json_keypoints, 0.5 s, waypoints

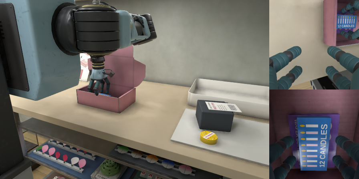R 446 50 892, 0 0 -100, -100 2 0, 64, tips 19 -39 131, 19 41 131, -19 39 131, -19 -39 131. L 379 237 1025, 12 -34 -93, -6 -94 34, 39, tips 19 28 131, 19 -27 131, -19 -28 131, -19 28 131. Base. Camera -280 -494 1223, 85 40 -33, 43 -90 1
{"right": {"points": [445.5, 50.2, 1012.3, 487.7, 49.2, 892.4, 403.8, 50.7, 892.2], "thumb": [18.6, -39.1, 131.1], "index": [18.6, 41.0, 130.6], "middle": [-18.6, 39.3, 131.1], "ring": [-18.6, -39.0, 131.3]}, "left": {"points": [364.7, 278.0, 1136.3, 377.4, 208.8, 1034.6, 381.3, 264.6, 1014.5], "thumb": [19.0, 28.1, 131.4], "index": [18.6, -27.5, 130.7], "middle": [-18.6, -27.9, 130.8], "ring": [-18.6, 28.1, 131.1]}, "base": [0.0, 0.0, 0.000]}

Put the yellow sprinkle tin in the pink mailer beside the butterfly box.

{"right": {"points": [436.5, 10.5, 1092.7, 478.0, 9.4, 972.6, 394.4, 10.9, 972.8], "thumb": [18.6, -39.7, 131.1], "index": [18.6, 39.9, 130.5], "middle": [-18.6, 40.6, 131.1], "ring": [-18.6, -40.0, 131.3]}, "left": {"points": [365.2, 276.9, 1136.8, 377.5, 208.4, 1034.6, 381.1, 264.3, 1014.8], "thumb": [18.9, 28.3, 131.4], "index": [18.6, -27.8, 130.7], "middle": [-18.6, -28.3, 130.9], "ring": [-18.6, 28.4, 131.1]}, "base": [0.2, -0.1, 0.000]}
